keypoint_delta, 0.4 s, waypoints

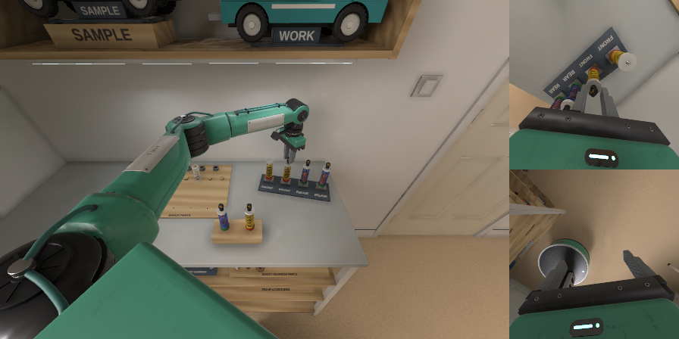R 550 514 6, 0 100 0, 86 0 -51, 110. L 142 498 632, 0 100 0, -47 0 88, 25. Base. Head 31 41. Camera 659, 0 66 75, 100 0 0

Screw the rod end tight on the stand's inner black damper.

R499500500501500500501500500 L500499501476499464524499536 B500500500 E499500
